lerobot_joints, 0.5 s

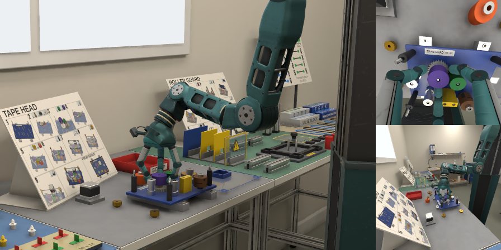R joints 39 7 94 38 -87 111, 404 -172 918, 0 0 -100, -83 -55 0, 52, tips 0 -34 152, 30 17 152, -30 17 153. Torso joints 835. Base. Camera 201 1552 1401, 7 -98 -19, -100 -8 3
{"j1.pos": 38.6, "j2.pos": 6.7, "j3.pos": 94.1, "j4.pos": 37.8, "j5.pos": -87.1, "j6.pos": 110.6, "grip.pos": 35, "thumb_x.pos": 0.0, "thumb_y.pos": -34.5, "thumb_z.pos": 152.4, "index_x.pos": 29.8, "index_y.pos": 17.2, "index_z.pos": 152.5, "middle_x.pos": -29.6, "middle_y.pos": 17.1, "middle_z.pos": 152.7, "t1.pos": 834.8, "forward.pos": 0.0, "left.pos": 0.0, "turn_left.pos": 0.0}

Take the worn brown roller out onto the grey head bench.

{"j1.pos": 39.6, "j2.pos": 6.8, "j3.pos": 103.4, "j4.pos": 38.1, "j5.pos": -94.9, "j6.pos": 115.7, "grip.pos": 29, "thumb_x.pos": 0.0, "thumb_y.pos": -30.7, "thumb_z.pos": 151.4, "index_x.pos": 24.8, "index_y.pos": 14.2, "index_z.pos": 151.0, "middle_x.pos": -24.1, "middle_y.pos": 14.1, "middle_z.pos": 151.2, "t1.pos": 834.8, "forward.pos": 0.0, "left.pos": 0.0, "turn_left.pos": 0.0}
